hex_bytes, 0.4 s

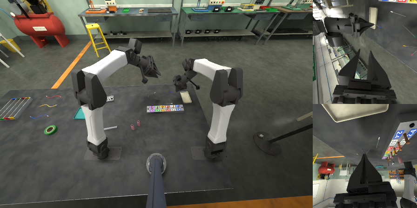R 155 550 554, -56 83 4, 7 10 -99, 1. L 10 406 544, 79 56 26, -61 77 17, 26. Head 0 52. Camera 638, 0 79 62, 100 0 0

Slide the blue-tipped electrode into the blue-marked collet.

77A8408019A76DEA9CFFF800800800800800800A77800800
